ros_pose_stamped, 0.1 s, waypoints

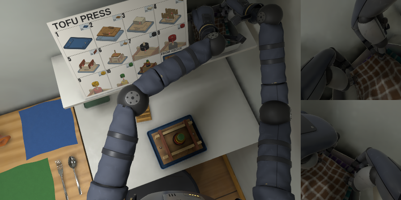R 787 -152 414, 13 25 -96, 92 33 21, 4, tips 15 33 124, 16 60 125, 6 44 70, -10 40 62, -22 40 56. L 767 -70 415, 45 10 -89, -89 -6 -45, 2, tips 15 -34 124, 16 -61 125, 7 -42 71, -10 -41 63, -21 -39 57. Base. Camera 196 109 1180, 30 0 -96, 4 -100 1
right_pose: {position: {x: 0.7872, y: -0.1516, z: 0.4137}, orientation: {x: -0.561, y: -0.816, z: -0.140, w: 0.017}}
right_gripper: {position: 0.0040}
right_thumb: {thumb_x: 0.0155, thumb_y: 0.0333, thumb_z: 0.1238}
right_index: {index_x: 0.0159, index_y: 0.0601, index_z: 0.1251}
right_middle: {middle_x: 0.0061, middle_y: 0.0445, middle_z: 0.0699}
right_ring: {ring_x: -0.0099, ring_y: 0.0397, ring_z: 0.0623}
right_little: {little_x: -0.0216, little_y: 0.0401, little_z: 0.0560}
left_pose: {position: {x: 0.7667, y: -0.0704, z: 0.4145}, orientation: {x: -0.715, y: 0.659, z: -0.133, w: 0.193}}
left_gripper: {position: 0.0023}
left_thumb: {thumb_x: 0.0151, thumb_y: -0.0342, thumb_z: 0.1239}
left_index: {index_x: 0.0156, index_y: -0.0608, index_z: 0.1252}
left_middle: {middle_x: 0.0069, middle_y: -0.0421, middle_z: 0.0705}
left_ring: {ring_x: -0.0100, ring_y: -0.0410, ring_z: 0.0631}
left_little: {little_x: -0.0213, little_y: -0.0395, little_z: 0.0572}
base: {forward: 0.0000, left: 0.0000, turn_left: 0.000}

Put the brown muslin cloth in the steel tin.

right_pose: {position: {x: 0.7934, y: -0.1496, z: 0.4154}, orientation: {x: -0.567, y: -0.812, z: -0.140, w: 0.016}}
right_gripper: {position: 0.0106}
right_thumb: {thumb_x: 0.0155, thumb_y: 0.0291, thumb_z: 0.1246}
right_index: {index_x: 0.0154, index_y: 0.0645, index_z: 0.1259}
right_middle: {middle_x: 0.0061, middle_y: 0.0448, middle_z: 0.0727}
right_ring: {ring_x: -0.0100, ring_y: 0.0392, ring_z: 0.0647}
right_little: {little_x: -0.0213, little_y: 0.0401, little_z: 0.0580}
left_pose: {position: {x: 0.7730, y: -0.0683, z: 0.4162}, orientation: {x: -0.711, y: 0.663, z: -0.136, w: 0.193}}
left_gripper: {position: 0.0093}
left_thumb: {thumb_x: 0.0150, thumb_y: -0.0295, thumb_z: 0.1240}
left_index: {index_x: 0.0150, index_y: -0.0646, index_z: 0.1253}
left_middle: {middle_x: 0.0058, middle_y: -0.0421, middle_z: 0.0725}
left_ring: {ring_x: -0.0100, ring_y: -0.0410, ring_z: 0.0650}
left_little: {little_x: -0.0217, little_y: -0.0395, little_z: 0.0588}
